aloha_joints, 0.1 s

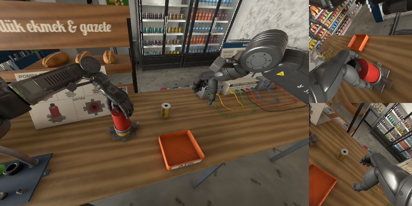R joints 112 62 -73 112 -98 84 -142, 508 -254 245, 0 0 -100, 98 21 0, 77, tips 15 1 124, 21 93 125, 4 93 125, -12 94 122, -27 95 107. L joints 108 31 -92 70 132 -87 -79, 538 112 144, 0 0 -100, 47 88 0, 84, tips 15 3 125, 21 -96 125, 4 -96 126, -13 -96 122, -27 -93 108. Torso joints 169. Base. Camera 178 -10 498, 76 -9 -64, -11 -99 2
[1.889, 0.535, -1.607, 1.216, 2.304, -1.512, -1.379, 0.87, 0.015, 0.003, 0.125, 0.021, -0.096, 0.125, 0.004, -0.096, 0.126, -0.013, -0.096, 0.122, -0.027, -0.093, 0.108, 1.951, 1.078, -1.266, 1.952, -1.707, 1.473, -2.473, 0.80, 0.015, 0.001, 0.124, 0.021, 0.093, 0.125, 0.004, 0.093, 0.125, -0.012, 0.094, 0.122, -0.027, 0.095, 0.107, 0.169, 0.000, 0.000, 0.000]

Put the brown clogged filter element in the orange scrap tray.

[1.874, 0.350, -1.600, 0.967, 2.281, -1.844, -1.815, 0.87, 0.015, 0.003, 0.125, 0.021, -0.097, 0.125, 0.004, -0.096, 0.126, -0.013, -0.096, 0.122, -0.028, -0.096, 0.106, 1.949, 1.079, -1.267, 1.953, -1.707, 1.472, -2.473, 0.80, 0.015, 0.001, 0.124, 0.021, 0.092, 0.125, 0.004, 0.093, 0.125, -0.012, 0.093, 0.122, -0.027, 0.095, 0.108, 0.170, 0.000, 0.000, 0.000]
